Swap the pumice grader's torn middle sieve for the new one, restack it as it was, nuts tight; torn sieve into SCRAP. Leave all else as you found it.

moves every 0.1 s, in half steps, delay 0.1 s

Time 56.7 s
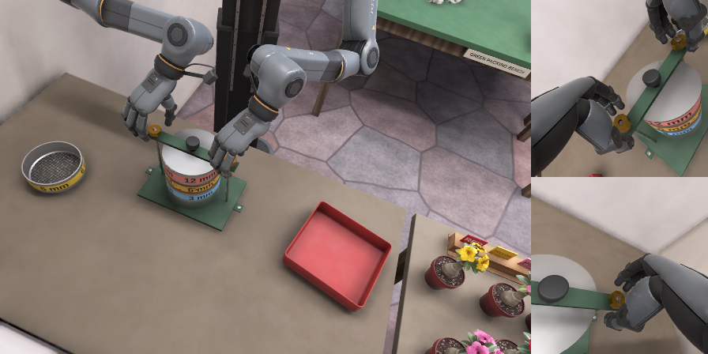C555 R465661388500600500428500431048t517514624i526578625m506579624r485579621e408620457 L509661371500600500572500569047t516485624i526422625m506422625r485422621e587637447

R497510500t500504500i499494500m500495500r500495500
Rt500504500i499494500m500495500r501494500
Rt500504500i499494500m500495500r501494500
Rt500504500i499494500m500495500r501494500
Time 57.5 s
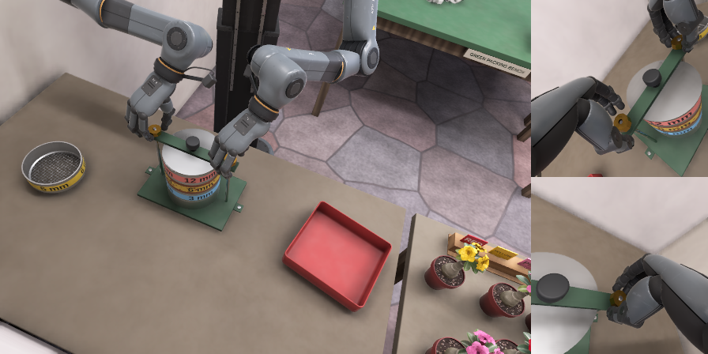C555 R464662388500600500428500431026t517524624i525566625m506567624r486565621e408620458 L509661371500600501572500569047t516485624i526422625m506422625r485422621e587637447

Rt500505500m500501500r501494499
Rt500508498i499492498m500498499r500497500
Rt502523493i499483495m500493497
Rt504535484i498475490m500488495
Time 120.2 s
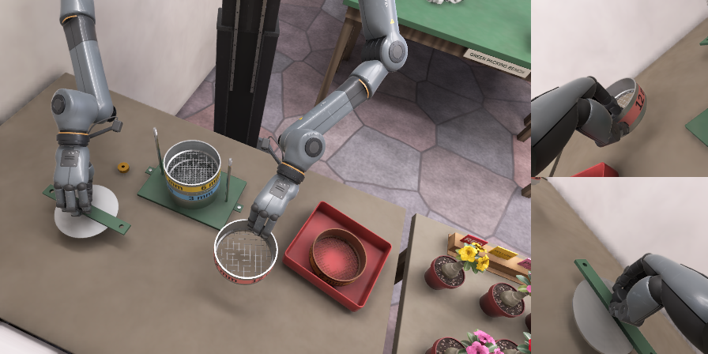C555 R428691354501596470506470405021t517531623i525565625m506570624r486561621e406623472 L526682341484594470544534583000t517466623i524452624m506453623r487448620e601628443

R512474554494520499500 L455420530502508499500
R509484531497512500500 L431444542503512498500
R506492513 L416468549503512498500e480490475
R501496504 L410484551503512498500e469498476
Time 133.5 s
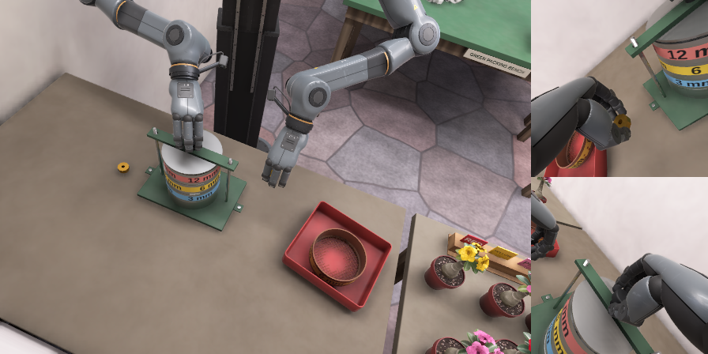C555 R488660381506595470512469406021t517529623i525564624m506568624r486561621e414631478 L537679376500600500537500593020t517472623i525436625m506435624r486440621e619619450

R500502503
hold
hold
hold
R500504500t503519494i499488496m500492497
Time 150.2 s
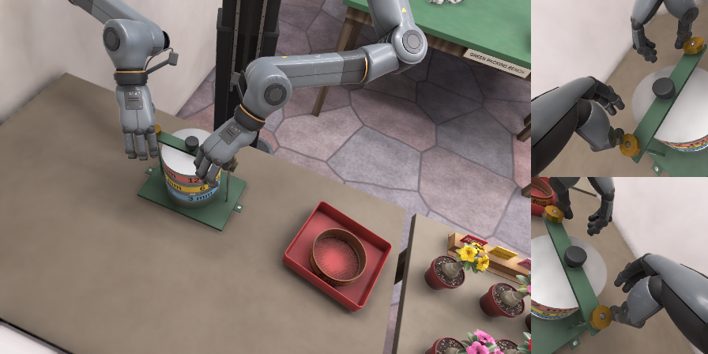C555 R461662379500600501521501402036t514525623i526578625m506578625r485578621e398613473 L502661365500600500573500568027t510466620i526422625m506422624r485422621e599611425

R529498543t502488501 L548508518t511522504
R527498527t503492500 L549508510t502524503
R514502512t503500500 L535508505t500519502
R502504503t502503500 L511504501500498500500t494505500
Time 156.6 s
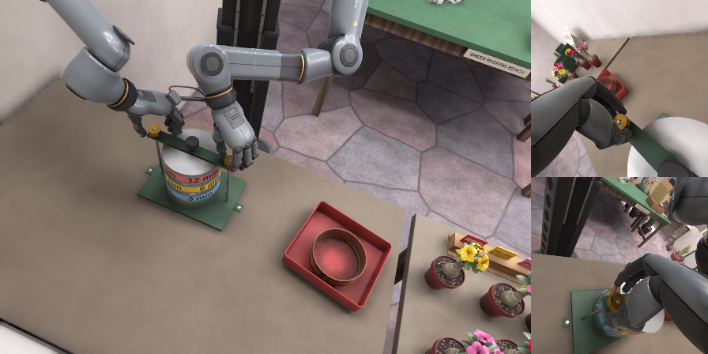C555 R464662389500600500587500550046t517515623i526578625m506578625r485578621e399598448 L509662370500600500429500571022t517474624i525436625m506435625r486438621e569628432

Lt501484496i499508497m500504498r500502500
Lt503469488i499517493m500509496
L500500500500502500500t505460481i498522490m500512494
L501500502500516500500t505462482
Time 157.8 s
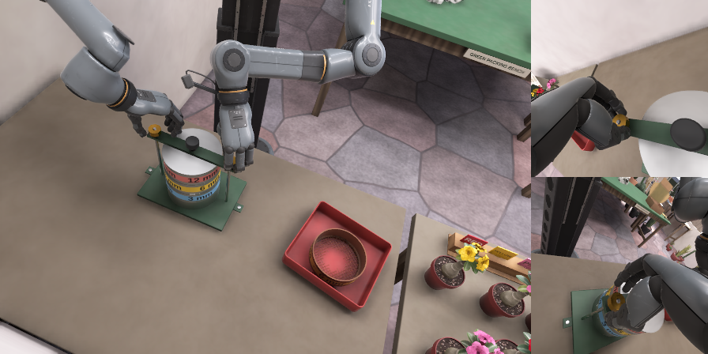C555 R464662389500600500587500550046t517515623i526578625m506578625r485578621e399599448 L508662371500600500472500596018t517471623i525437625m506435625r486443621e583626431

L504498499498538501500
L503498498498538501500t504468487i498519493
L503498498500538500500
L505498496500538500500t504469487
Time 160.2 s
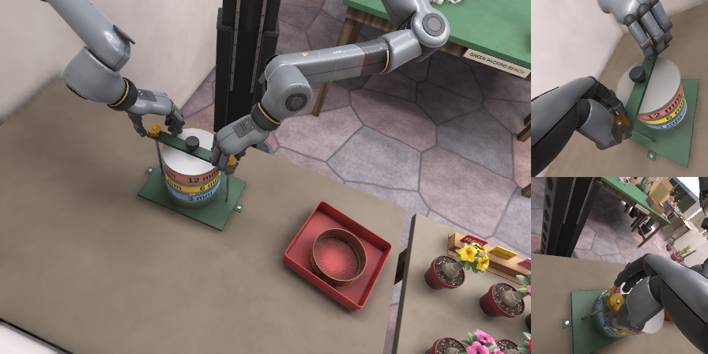C555 R464662389500600500587500550046t517515623i526578625m506578625r485578621e399599448 L509662371500600501591500542018t519471623i525437625m506436625r487443621e608603425

L501496494498538501500
L499496493498524501500
Lt499467486i498521492m500512495
hold
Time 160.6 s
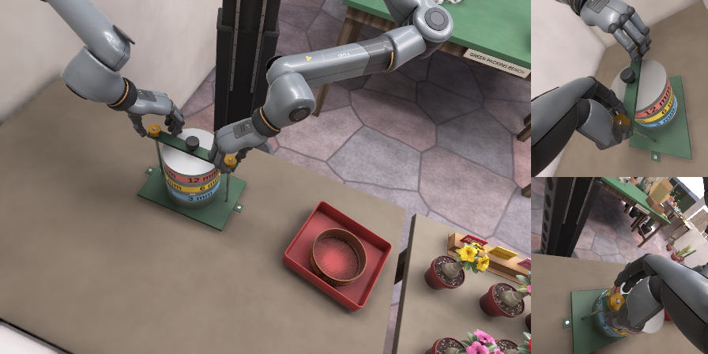C555 R464662389500600500587500550046t517515623i526578625m506578625r485578621e399599448 L509662371500600500597500523018t519471623i525437625m506436625r487443621e607599422

hold
L499496493500518500500
L499496493500534500500
L499496493498540501500
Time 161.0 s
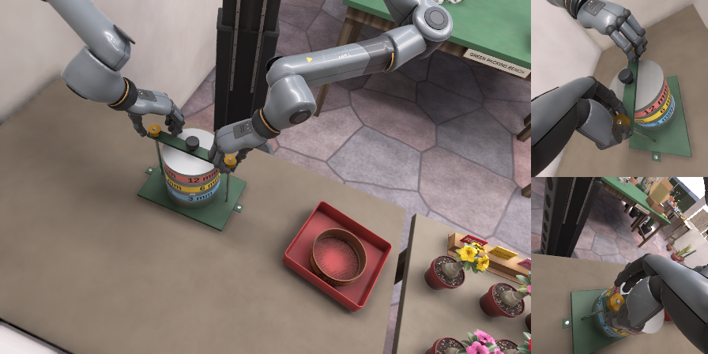C555 R464662390500600500587500550046t517515623i526578625m506578625r485578621e399599448 L509662371500600501599500514019t519471623i525436625m506436625r486443621e606599421

L499496493498538501500t498468487
L498496494498524501500
hold
hold
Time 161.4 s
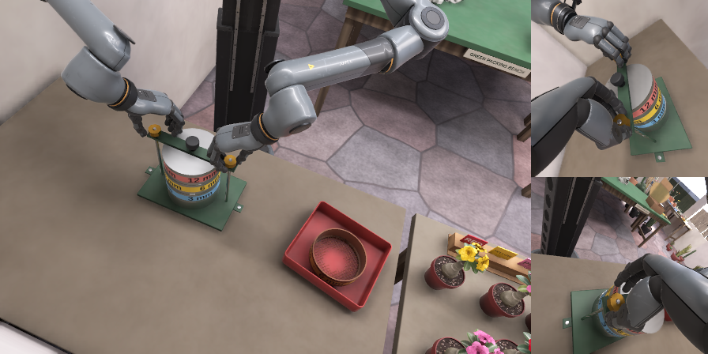C555 R464662389500600500587500550046t517515623i526578625m506578625r485578621e399599448 L509662371500600501600500494019t519471623i525436625m506436625r486443621e602598419

L498496494499520498500t497468487
L498496494499536498500
L498496494498540501500
L498496494498538501500e468492485
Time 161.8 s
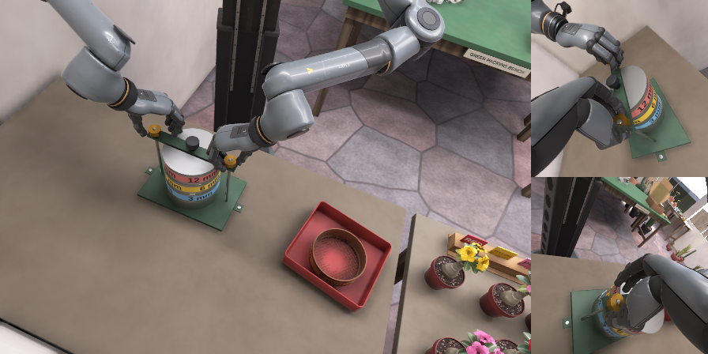C555 R464662389500600500587500550046t517515623i526578625m506578625r485578621e399599448 L509662371500600501598500479019t520471623i525436625m506436625r487443621e600598418

L498496494498526501500t495469487i498521492
hold
hold
hold
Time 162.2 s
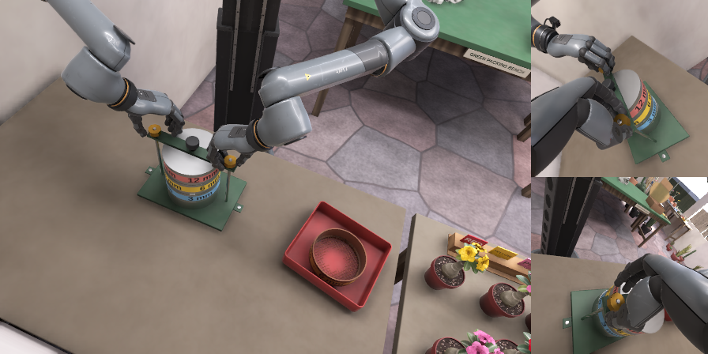C555 R464662389500600500587500550046t517515623i526578625m506578625r485578621e399598448 L509662371500600501594500466019t520471623i525436625m506436625r487443621e596597416

L498496494497520500500
L498496494497536500500t493468487
L498496494500542500500
L498496494500540500500
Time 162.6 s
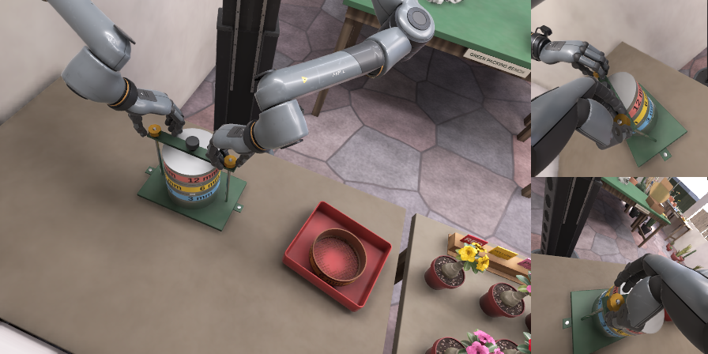C555 R464662390500600500587500550046t517515623i526578625m506578625r485578621e399598448 L509662371500600500588500452019t520471623i525436625m506436625r487443621e593597415

L498496494498528501500
Lt492469487m500511495
L498496497
hold
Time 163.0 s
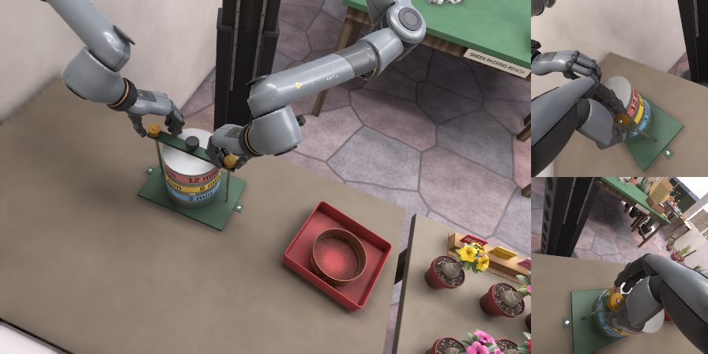C555 R464662389500600500587500550046t517515623i526578625m506578625r485578621e399598448 L510662371500600500580500440019t520472623i525434625m506436625r487443621e588597414

L498496497500506500500
L498496497500516500500
L498496497497526500500
L498496497497532500500
L499496498500532500500t493470488i498524491m500510496
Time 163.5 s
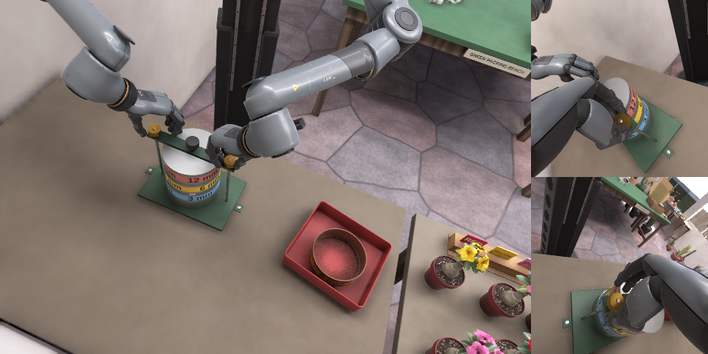C555 R464662389500600500587500550046t517515623i526578625m506578625r485578621e399598448 L509662370500600500574500433019t518471623i525434625m506437624r486443621e585597413

L499496498500520500500
hold
hold
Lt494477492i499519494m500507497
Lt497492498i500506499m500503499
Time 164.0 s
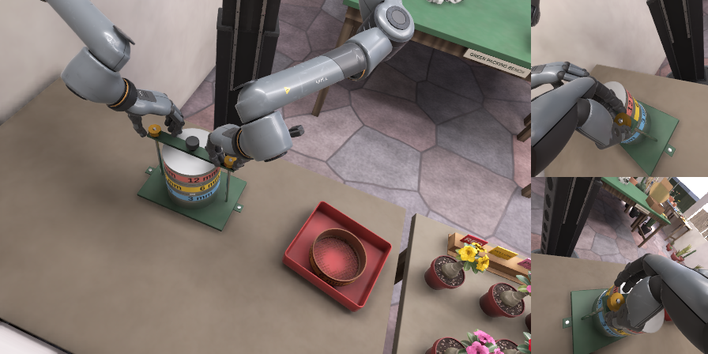C555 R464662389500600500587500550046t517515623i526578625m506578625r485578621e399598448 L509662370500600501566500425019t518471623i525434626m506437625r487443621e581596412

Lt500501500i500499500m500499500r500499500
Lt499501500r500498500
Lt498502500i500499500m500498500r500497500
L501498502500504500500t498502500i500499500m500497500r500497500
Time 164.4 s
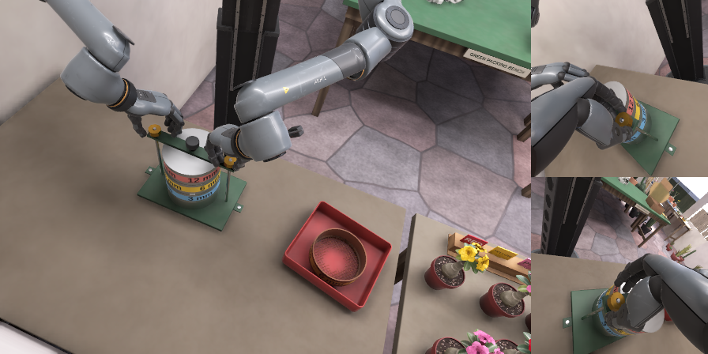C555 R464662389500600500587500550046t517515623i526578625m506578625r485578621e399598448 L509662370500600500565500424023t520473624i526431626m506436625r486441621e580596412

Lt499505499i500496499m500493499r499493500
Lt498510499i501491498m500487499r499487500
Lt499510500i501491499m500487500
Li501495500m500492501r499488500
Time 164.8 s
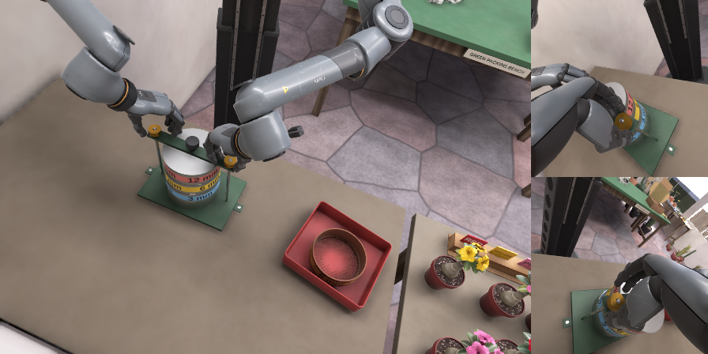C555 R464662389500600500587500550046t517515623i526578625m506578625r485578621e399598448 L509662370500600500564500423037t518480623i526425625m506426624r485431621e580596412

Lm500498500
Lt499501500
Lr500498500
L501498502
L501494502500498500500
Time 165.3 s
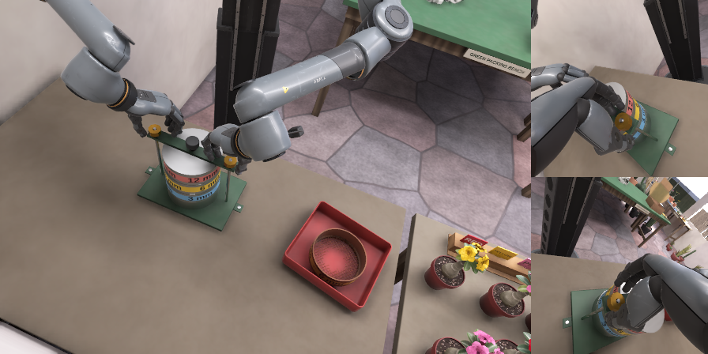C555 R464662389500600500587500550046t517515623i526578625m506578625r485578621e399598448 L509662370500600500564500423046t517485623i526422625m506422624r485422621e580596412

L500484500500484500500
L500476500500466500500e544490504
L501482502500438500500e571494512
L503494500500414500500e588500524
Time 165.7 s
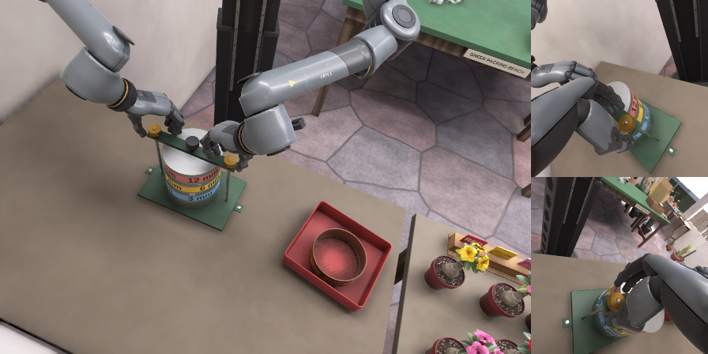C555 R464662389500600500587500550046t517515623i526578625m506578625r485578621e399598448 L509659370500600500573500432046t517485623i526422625m506422624r485422621e585595412

L503500500500404500500
L501500502500402500500
L500500503501406502500e560512534
L498500501500410503500e541540539
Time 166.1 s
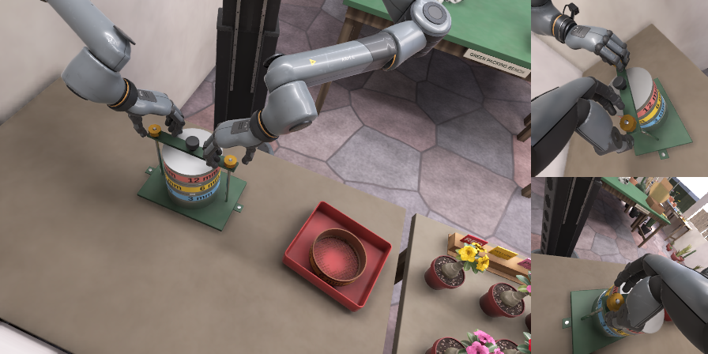C555 R465662389500600500587500550046t517515623i526578625m506578625r485578621e399599448 L510658370502600500600498495046t517485623i526422625m506422624r485422621e603594418

L498502501498410501500
L498500501498408501500
L500500500500406500500
L499500498500402500500
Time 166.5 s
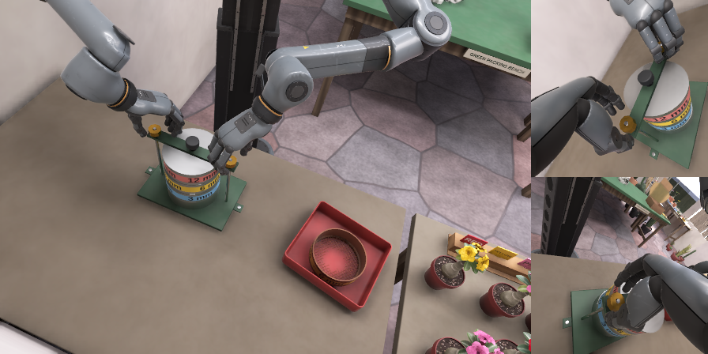C555 R464662389500600500587500550046t517515623i526578625m506578625r485578621e399598448 L509658370500600501580499560046t517485623i526422625m506422624r485422621e608604426

L498502497499400498500
L499502498499402498500
L498510497499420498500
L498522494499446498500
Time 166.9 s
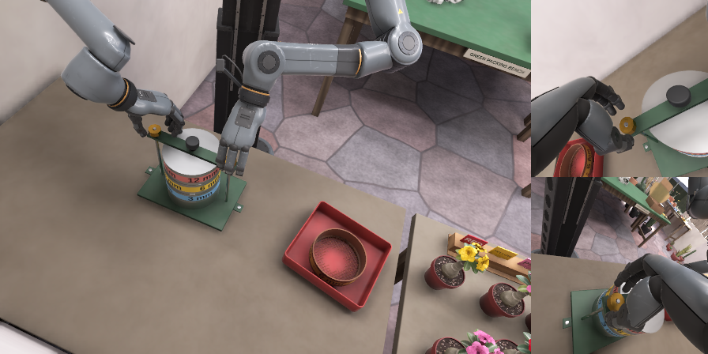C555 R464662389500600500587500550046t517515623i526578625m506578625r485578621e399598448 L509658370499600501518500598046t517485623i526422625m506422624r485422621e598617429

L499520496499470498500
L502510499500488497500
hold
hold
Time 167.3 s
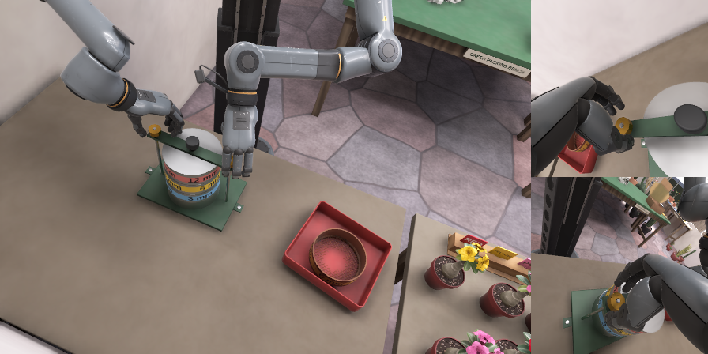C555 R464662389500600500587500550046t517515623i526578625m506578625r485578621e399598448 L509661369500600500491500600046t517485623i526422625m506422624r485422621e591621429

L499502506t500499500i500502499r500501500
L497504510t500493500i499507499m500506500r501507500
Lt500488501i499512500m500511501r501512500
Lt500488500i499511500m500511500r501512500
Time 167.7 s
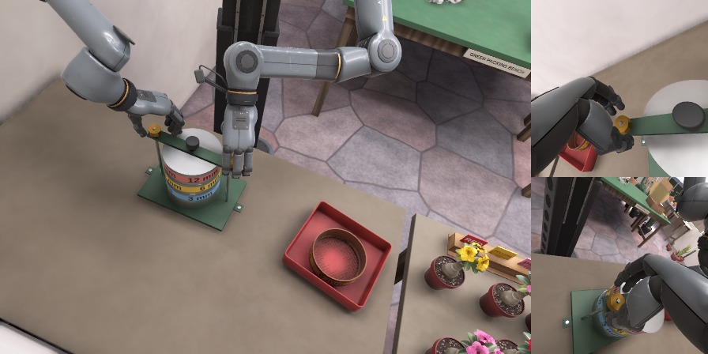C555 R464662389500600500587500550046t517515623i526578625m506578625r485578621e399598448 L509662370500600500491500600043t517483623i526424624m506423624r485424621e590622429

Lt500490500i499511500m500512500r501512500
Lt500496500i500505500m500506500r500505500
Lt500500499i500501500m500500499r500504500
Lt502484495i499508497m500503498r500502500
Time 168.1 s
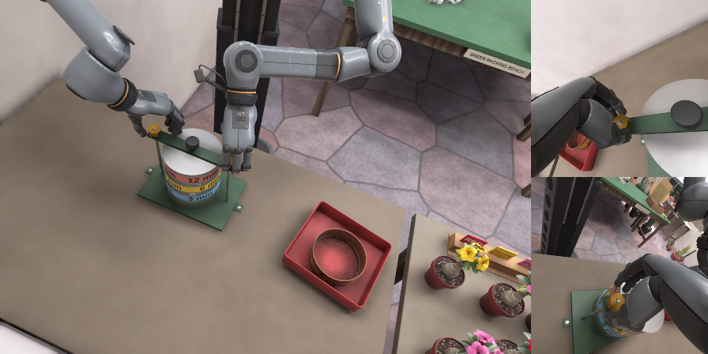C555 R464662389500600500587500550046t517515623i526578625m506578625r485578621e399598448 L509662370500600500491500600023t516475624i525435625m506435625r486438621e590622429

Lt504469488i499516494m500507496
L500500500500502500500t505459481i498522490m500512495
L502498499500516500500t505461482i498522491
L502498499498530501500i498523491m500513495r500501500e532484498
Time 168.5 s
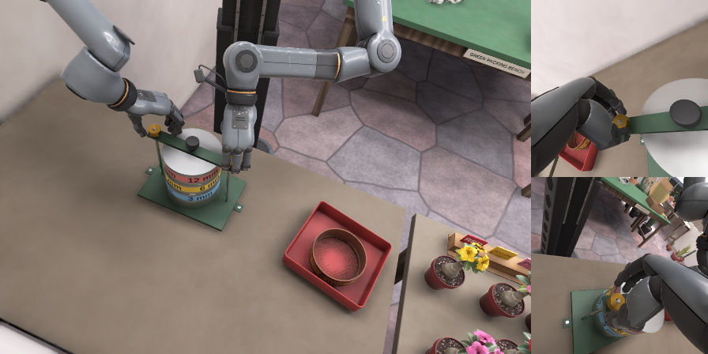C555 R464662389500600500587500550046t517515623i526578625m506578625r485578621e399598448 L508662371500600500492500600019t516472623i525436624m506435624r486440621e590622429

L502498499498538501500
L500498497500540500500
L499498498500538500500
L497498500500538500500
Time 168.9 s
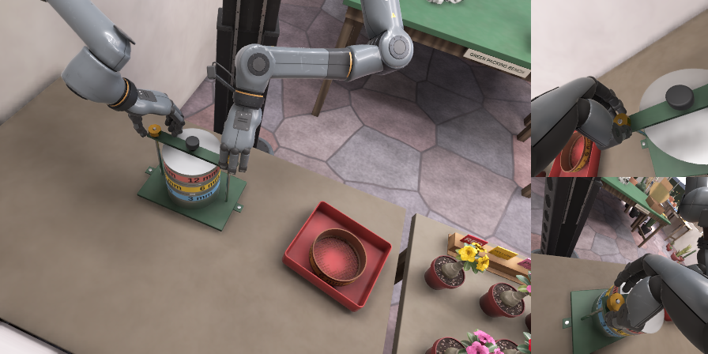C555 R465662389500600500587500550046t517515623i526578625m506578625r485578621e399598448 L509662371500600500517500599019t520471623i525436625m506436624r486441621e597619429

L497498500501540502500
L497498500501538502500t497463483i498524490m500511496
L496496501498526501500
hold
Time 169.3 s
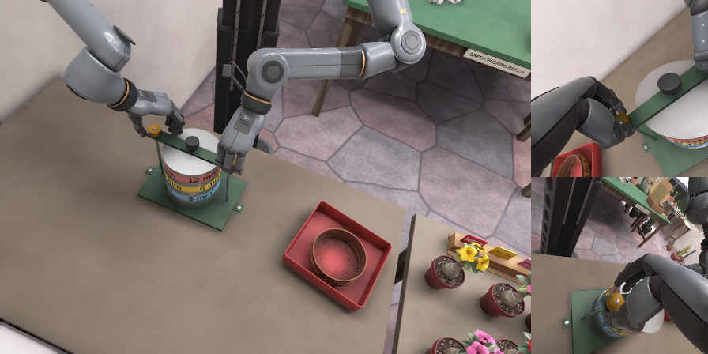C555 R465662389500600500587500550046t517515623i526578625m506578625r485578621e399598448 L509662371500600500542500591017t525470623i525435625m506438624r486441621e603615429

Lt492464483m500509496
hold
L496498501501506502500t491465484
L496498501501516502500
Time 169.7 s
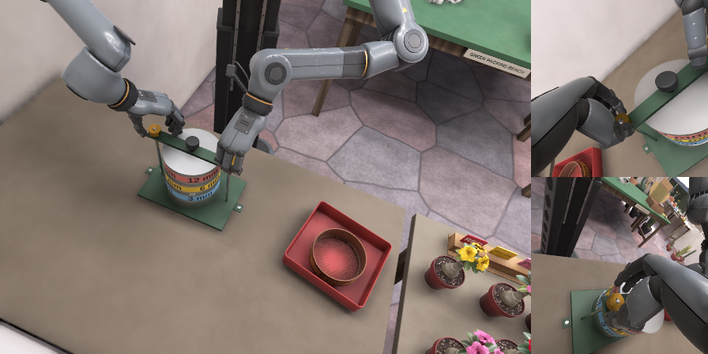C555 R465662389500600500587500550046t517515623i526578625m506578625r485578621e399598448 L509662371500600500546500589017t525470623i525435625m506438624r486441621e603615430

L496498501500526500500t490466484i498523490e513476490
L496498501500532500500
L496496501500532500500t488466484m500508496
L496496501500522500500
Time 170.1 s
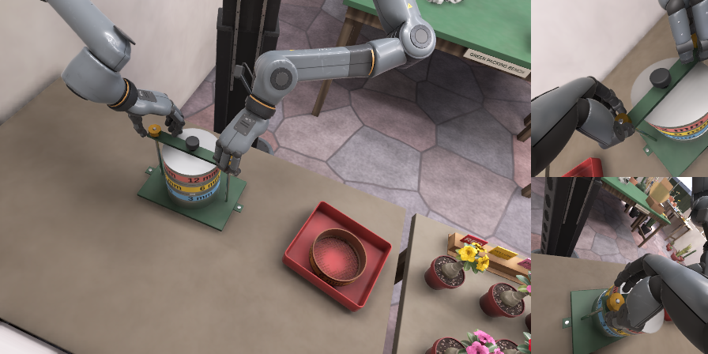C555 R464662389500600500587500550046t517515623i526578625m506578625r485578621e399598448 L509662371500600500560500580017t525470623i525435624m506438624r486441621e605611428

Lt487465483
hold
hold
L497496500498518501500t486464482i498524490m500509496
L497496500498530501500
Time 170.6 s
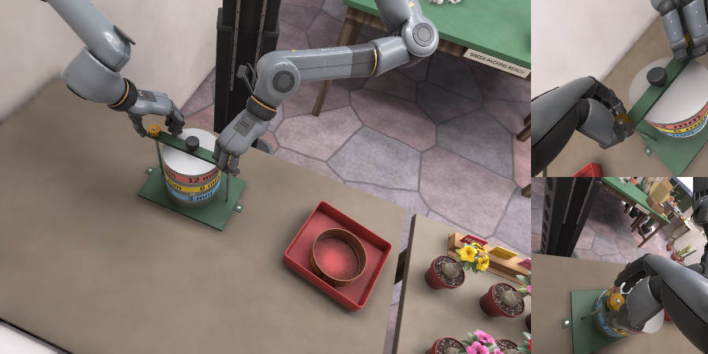C555 R464662389500600500587500550046t517515623i526578625m506578625r485578621e399598448 L509662371500600500563500578017t525470623i525435624m506438624r486441621e606610428

L497496500500534500500
L497496500500534500500
L497496500500524500500
L497496502t484464483m500506497
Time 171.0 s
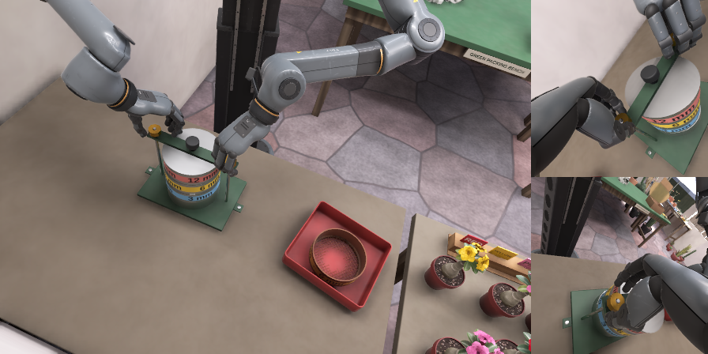C555 R464662389500600500587500550046t517515623i526578625m506578625r485578621e399598448 L509662370500600500576500565015t528470622i525435624m506440623r486441621e608606426

hold
hold
R497502502t500506500i499494500m500494500r501494500 L497494502t489482494i499513496m500503498
R495502504t500511500i499489500m500488500r501488500 L497492502t500501500i500501500m500501500
R495502504t500512500i499488500m500487500r501487499 L497488502i500499500m500499500r500499500
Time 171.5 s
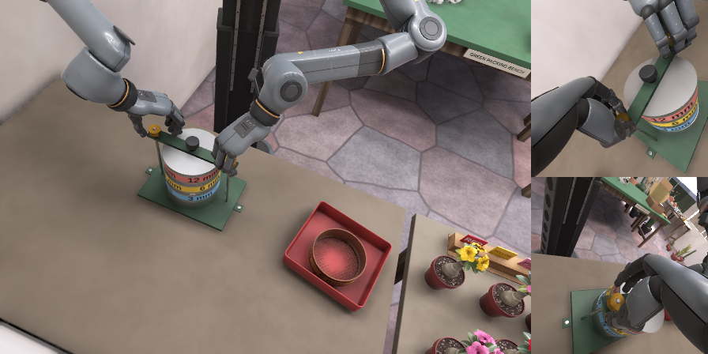C555 R464662389500600500587500550044t517516624i526577625m506577625r485577621e399598448 L509662370500600500578500563015t528469622i525434625m506439624r486441621e608605426

Rt500511500i499487500m500487500r501487499 L495482504t498502500i500499500m500498500r500498500
Rt500497500i499494500m500494500r501494500 L497476505t497502500i500499500m500497500r500497500
Rt501500499m500498499r500495500 L500476503500504500500t498502500i500498500m500497500r500496500
R500500503t502517495i499493497m500495497r500496500 L501490502t495508500i501492500m500490500r499490500
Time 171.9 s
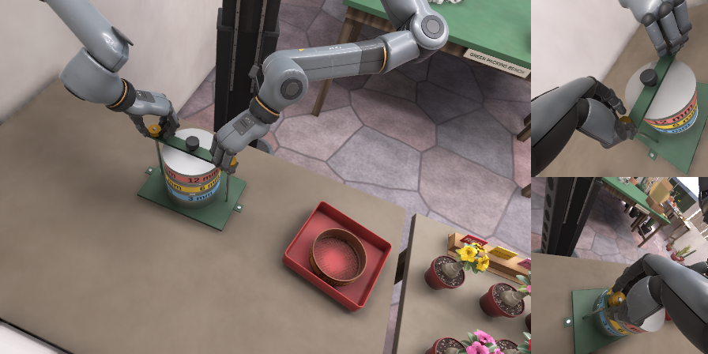C555 R464662389500600500587500550023t516524624i525563625m506564626r486562621e399598448 L508659370500600500579500561020t529472623i525433625m506438624r486439621e608604425

Rt504534489i499484494m500491496 Lt492512501i501489500m500486501r499484500
Rt506543481i498479490m500488494 Lt491510501i501492500
R501498502500502500500t506540482m500487494 L501500502500502500500t493506501
R502498503500516500500t506540482i498478490m500484493r500498500 L502500503500516500500m500497500
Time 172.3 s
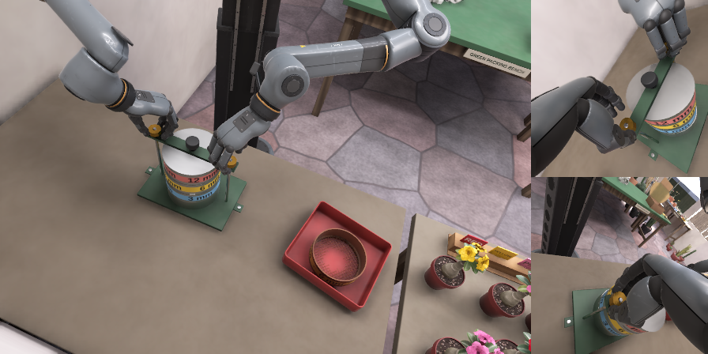C555 R463662389500600500587500550020t516527623i525561624m506564625r486558621e399598449 L508658370500600500580500560041t522482623i526423625m506425625r485424621e608603425

R504498502500530500500 L504500502500530500500t498501500
R504498502500538500500 L503498500498540501500
R504498502500540500500t509538484i498480492m500484494 L500498500500544500500t499500500
R506500501500538500500t510536485i499482493m500485494 L500500500500528500500
